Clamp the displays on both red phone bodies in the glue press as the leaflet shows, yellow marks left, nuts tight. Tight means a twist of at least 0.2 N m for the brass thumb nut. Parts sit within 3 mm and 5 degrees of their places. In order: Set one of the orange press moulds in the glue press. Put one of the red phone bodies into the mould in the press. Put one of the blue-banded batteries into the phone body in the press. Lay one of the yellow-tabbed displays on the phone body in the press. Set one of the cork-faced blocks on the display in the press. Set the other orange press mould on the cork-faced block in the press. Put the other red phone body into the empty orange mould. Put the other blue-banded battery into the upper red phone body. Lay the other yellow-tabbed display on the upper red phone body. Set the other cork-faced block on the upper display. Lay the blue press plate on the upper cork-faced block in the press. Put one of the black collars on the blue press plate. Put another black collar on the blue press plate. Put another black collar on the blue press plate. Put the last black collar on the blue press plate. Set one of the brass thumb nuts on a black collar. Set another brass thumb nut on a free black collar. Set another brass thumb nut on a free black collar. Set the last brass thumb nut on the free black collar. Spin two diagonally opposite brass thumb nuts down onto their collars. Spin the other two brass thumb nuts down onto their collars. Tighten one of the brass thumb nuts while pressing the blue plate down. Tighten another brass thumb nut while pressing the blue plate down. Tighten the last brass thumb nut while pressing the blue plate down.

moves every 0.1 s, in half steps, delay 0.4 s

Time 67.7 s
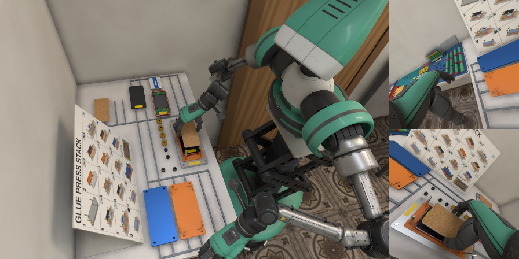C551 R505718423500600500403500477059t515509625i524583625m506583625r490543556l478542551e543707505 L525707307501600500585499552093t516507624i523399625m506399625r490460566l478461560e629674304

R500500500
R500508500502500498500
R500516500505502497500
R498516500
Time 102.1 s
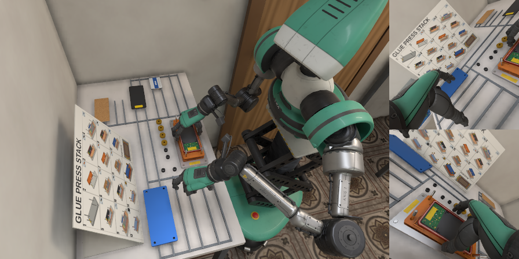C551 R505725423498600500403498476082t515498624i524595626m506596625r490541562l479539557e575728479 L508707355502600500600498491096t515509624i524398625m507398625r490460566l479461560e600677305

R500486500t500505500i500496500m500494501e487498504
R500468500e466492508
R497446505t500505500i500496500e438484516
R492428519500498500500t500501500i500499500m500500499e413472528
R481436545t500507500i500497500m500497499r500500499l500500499e416466555
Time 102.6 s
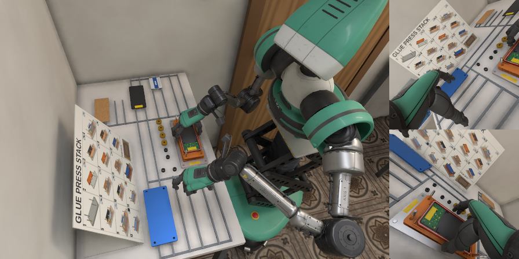C551 R504725423498600500403498476082t515498624i524595626m506595625r490541566l479539559e576728478 L508707355502600500600498491096t515509624i524398625m507398625r490460566l479461560e600677305

R467466575502500498500t500502500i500498500m500499500r500500499l500499500e451472574
R457490595t500505500i500498500m500497500l500500499e490484571
R455500601t500498500m500501500r500500501l500500501e510494561
R456504599
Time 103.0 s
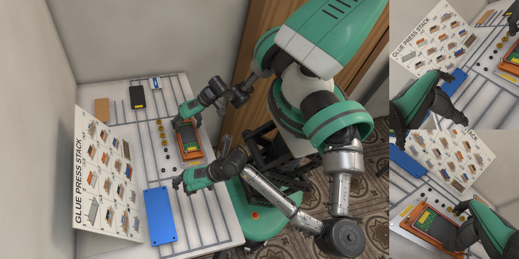C551 R503713426497600500403497476072t515503624i524591626m506590625r490540566l479539560e564724482 L508707355502600500600498491096t515509624i524398625m507398625r490460566l479461560e600677305

R454508599502500500500m500501500
R454512599
R456518597502500500500
R456520597
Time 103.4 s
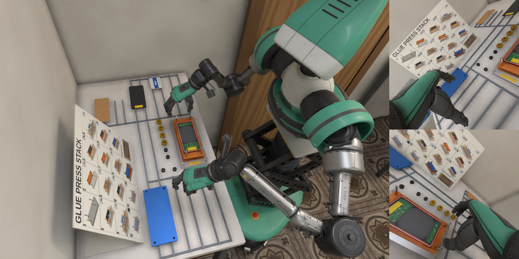C551 R494711446498600501403499476067t515507625i524589626m506588625r490540566l478539559e559720496 L508707356502600500600498491096t515509624i524398625m507398625r490460566l479461560e600676305

R456522597502500500500
R456522597504502499500
R456522597
R454520597
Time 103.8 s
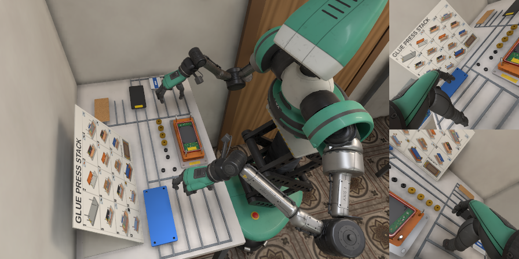C551 R486713464498600502403499476069t515505625i524589626m506589625r490540567l478539560e563719506 L508707355502600500600498491096t515509624i524398625m507398625r490460566l479461560e600677305

R454520597
R457522593502500500500
R460522590
R467522573
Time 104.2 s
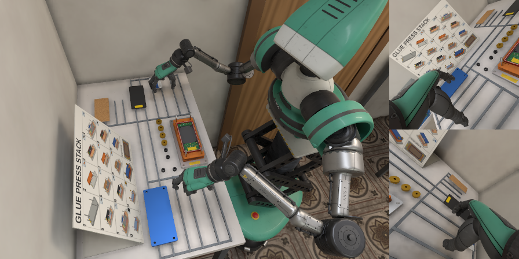C551 R475718487499600503403500476069t515505624i524589626m506589625r490540567l478539560e565717514 L508707355502600500600498491096t515509624i524398625m507398625r490460566l479461560e600677305

R479522547
R491518523
R498508508502500500500
hold
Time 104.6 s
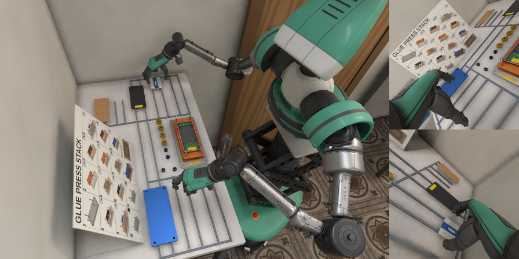C551 R466723507500600503403500476069t515505624i524589626m506589625r490540567l478539560e564713519 L508707355502600500600498491096t515509624i524398625m507398625r490460566l479461560e600677305

hold
hold
R500502498
R500512500
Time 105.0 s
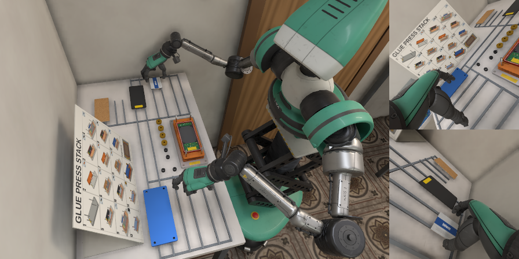C551 R465726512500600504403500476069t515505624i524589626m506589625r490540567l478539560e564712520 L508707355502600500600498491096t515509624i524398625m507398625r490460566l479461560e600677305

R500522500
R500526500
R500524500
R500520500
R502518500
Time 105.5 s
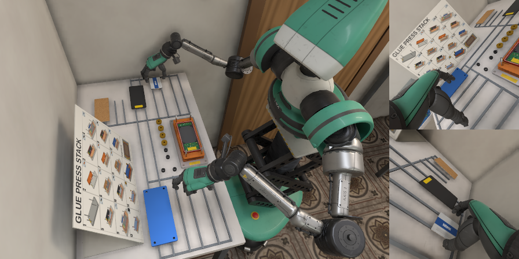C551 R464726511499600504403500476069t515505624i524589626m506589625r490540567l478539560e564712520 L508707355502600500600498491096t515509624i524398625m507398625r490460566l479461560e600677305

hold
R500502500
hold
hold
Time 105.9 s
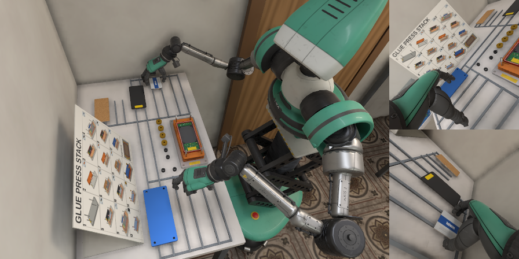C551 R464732512499600504403500476069t515505624i524589626m506589625r490540567l478539560e566714519 L508707355502600500600498491096t515509624i524398625m507398625r490460566l479461560e600677305

Rt500502500i500498500m500497500
Rt500508500i500492500m500492500
Rt500501500i500500499m500499500r500500499
Rt500506500i500498500m500498500r500500498l501500499
Rt500501500i500498500m500498500r500500499l501500500
Rt500504500i500494500m500495500
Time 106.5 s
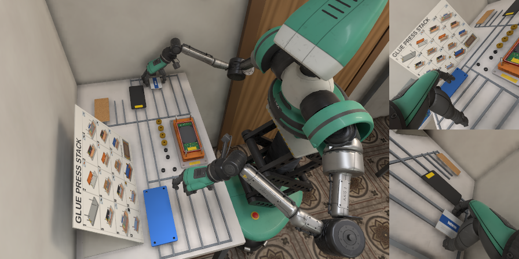C551 R464733512499600504403500476068t515505624i524588626m506588625r490540567l478539560e566714519 L508707355502600500600498491096t515509624i524398625m507398625r490460566l479461560e600677305

Rt500504500i500495500m500495500r500500501
Ri500496500m500495500
Rt500501500i500499500m500499500
Rt501506500i500497500m500498500r500500499l500500499
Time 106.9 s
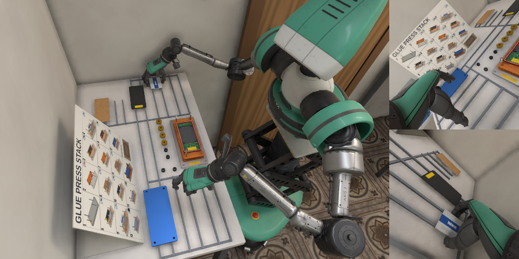C551 R464733512499600504403500476058t515511625i524584625m506584625r490540565l479539559e566714519 L508707355502600500600498491096t515509624i524398625m507398625r490460566l479461560e600677305

Rt501511499i500496500m500497499r500500497l500500497
Rt501512499i499495500m500496499
Rt500512499i499493500m500494499r500500497l501500497
Ri499492499m500493499r500500497l501501497
hold
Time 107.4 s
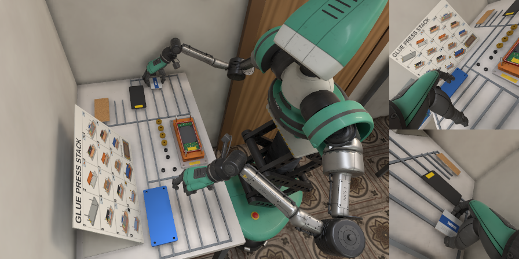C551 R464733512499600504403500476054t515512625i524580625m506580625r490540566l479539560e566714519 L508707355502600500600498491096t515509624i524398625m507398625r490460566l479461560e600677305

Ri500493499r500500497l500500498
Rt501513498r500500497l500500498
R500496500
R500480498r500501497l500501498
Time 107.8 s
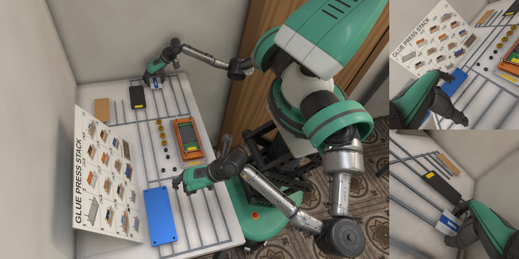C551 R464733512499600504403500476052t515513625i523580626m506580625r490540562l479539556e566714519 L508707355502600500600498491096t515509624i524398625m507398625r490460566l479461560e600677305

R504462493
R514450470e493500495
R527450444r500501499l500501499
R538458420
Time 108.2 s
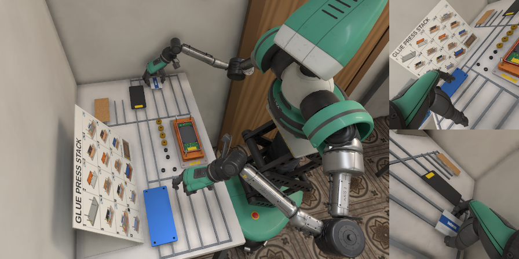C551 R464733512500600504403501476051t515513624i524579625m507579625r490540559l479540553e566714519 L508707355502600500600498491096t515509624i524398625m507398625r490460566l479461560e600677305

R543466405
R546472401500502500500r499501499
R546474401
R546474401
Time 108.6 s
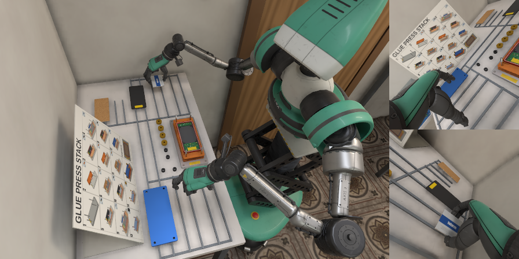C551 R468723503499600504403500476051t515513624i524579625m507579625r490541557l478541552e565714518 L508707355502600500600498491096t515509624i524398625m507398625r490460566l479461560e600677305

R546472399
R546472399
R546474399
R546478399
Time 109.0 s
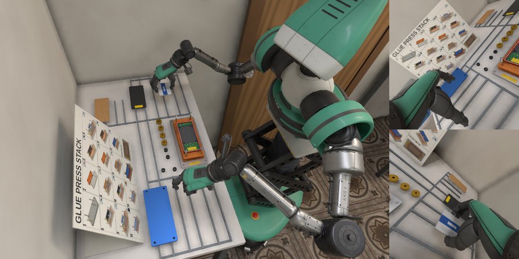C551 R478717482499600505403500477051t515513624i524579625m507579625r490542556l478542551e565717514 L508707355502600500600498491096t515509624i524398625m507398625r490460566l479461560e600677305

R546484399
R546490399
R549496398
R548500399
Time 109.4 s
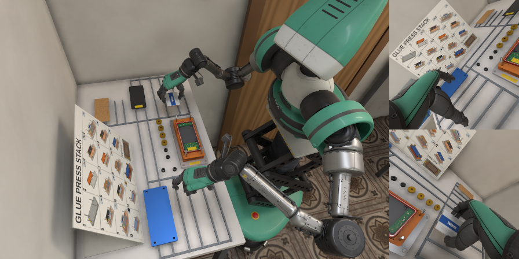C551 R486712463499600505403500477051t515513624i524579625m507579625r490542556l478542551e561718507 L508707355502600500600498491096t515509624i524398625m507398625r490460566l479461560e600677305

R545504405
R532522429
R519542457
R510550482t502512499r500501500
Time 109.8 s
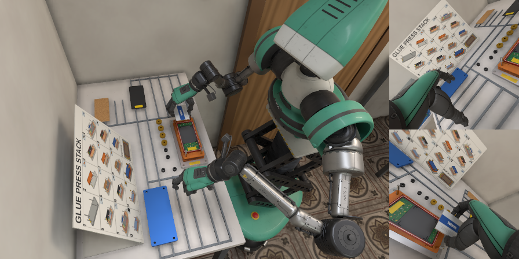C551 R498710439499600505403500477051t515513624i524579625m507579625r490542556l478542551e556719496 L508707355502600500600498491096t515509624i524398625m507398625r490460566l479461560e600677305

R503542496
R500524502
hold
R500500500
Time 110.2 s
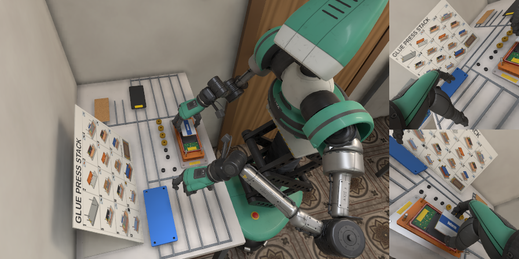C551 R504716426499600505403500477051t515513624i524579625m507579625r490542556l478542551e556721488 L508707355502600500600498491096t515509624i524398625m507398625r490460566l479461560e600677305

hold
hold
R502504502500498500500
R502508502500496500500
hold
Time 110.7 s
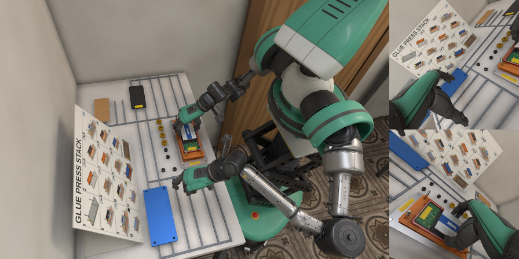C551 R504721425499600505403500477051t516513624i524579625m507579625r490543556l478542551e560722490 L508707355502600500600498491096t515509624i524398625m507398625r490460566l479461560e600677305

R500502500
hold
hold
Rt500510499i499495499m500496499
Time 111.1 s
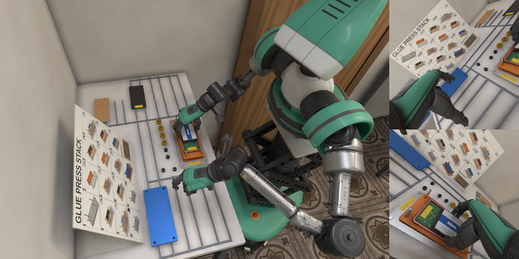C551 R504722426499600505403501475051t516513624i524579625m507579625r490543556l478542551e560722491 L508707355502600500600498491096t515509624i524398625m507398625r490460566l479461560e600677305

Rt500503500i500498500m500499500
Rt500499500i500501500m500501500
Rt500499500i500501500m500501500
Rt500498500i500502500m500502500
Rt500498500i500503500m500503500
Rt500497500i500504500m500503500
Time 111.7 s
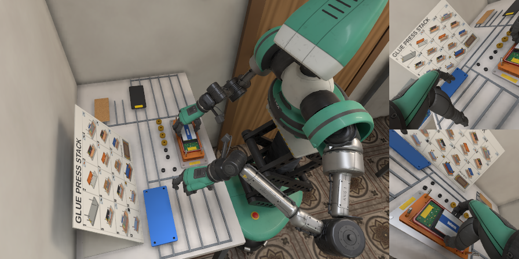C551 R504722426499600505403500475052t516512624i524579625m507579625r490543556l478542551e561722491 L508707355502600500600498491096t515509624i524398625m507398625r490460566l479461560e600677305

Rt500499500i500504500
Ri500504500
hold
Ri501504500
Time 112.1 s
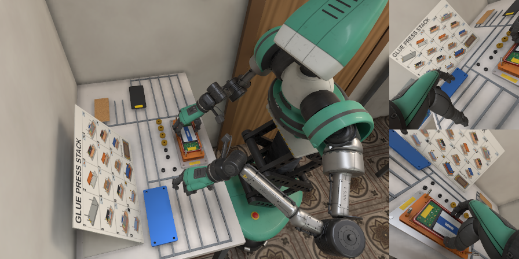C551 R504722426499600505403500475056t516510624i524580625m507582625r490543556l478542551e561722491 L508707355502600500600498491096t515509624i524398625m507398625r490460566l479461560e600677305

Ri501505500
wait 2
R500492500
R500486500i500505500
Ri500501500r500499502l500499501
R500496500i499498500r500497504l501497503
Rr500498506l501498505
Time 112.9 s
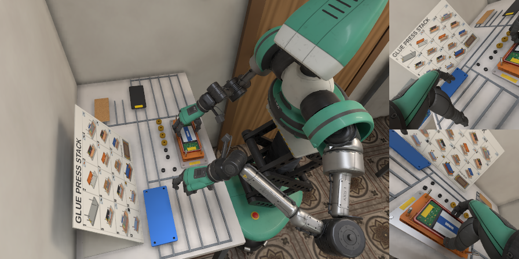C551 R504722426499600505403500475059t516509624i524583625m507583625r490543556l478542551e561722491 L508707355502600500600498491096t515509624i524398625m507398625r490460566l479461560e600677305

Rr500500504
R500500498t499503500i500497500m500497500r500500506l500500505
R506500491495500503500t499505500i500495500m500495500l500500504
R511500484493502507500i500495500
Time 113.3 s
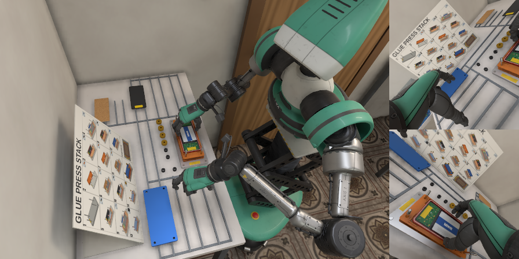C551 R504721426499600505403500475061t516509624i524587625m507583625r490542557l478541552e560722490 L508707355502600500600498491096t515509624i524398625m507398625r490460566l479461560e600677305

R514502482491502506500t500505500i500495500m500495500
R512504482491502506500t500504500i500496500
R507506487t500501500i500499500m500499500
R501508494t500506499i500497500m500497499r500500499l501500499
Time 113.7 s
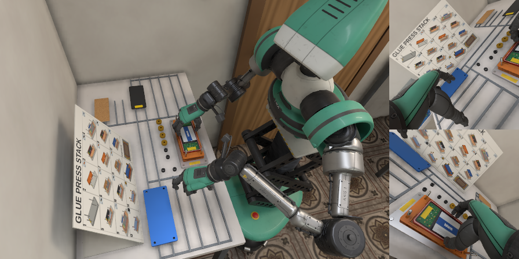C551 R504720425498600504403499475056t515511624i524583625m507581625r490540565l478539559e560722490 L508707355502600500600498491096t515509624i524398625m507398625r490460566l479461560e600677305

R498506500t501500500i500499500m500499500r500500501l501500500
Rt500504500i500497500m500497500r500500499l500500499
R496500499t500499500i501500500m500501500r500500501l500500501
R496500499i501500500m500501500
